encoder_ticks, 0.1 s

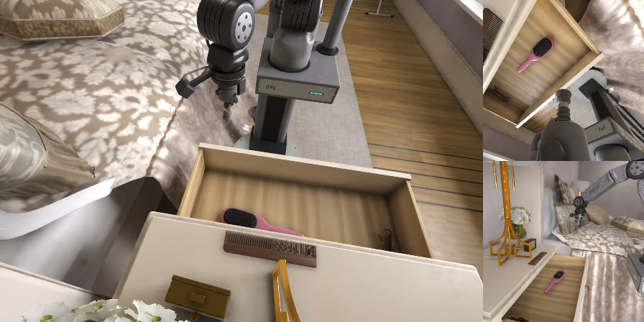R joints 0 24 -24 103 14 54 3, 510 -146 995, 4 2 -100, -54 -84 -4, 40. Torso joints 484. Camera 903 -71 1357, -60 -5 -80, -15 99 5
2043,2324,1780,3217,2212,2660,2083,40,484

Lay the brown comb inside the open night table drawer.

2004,2382,1785,3156,2241,2653,2204,40,484
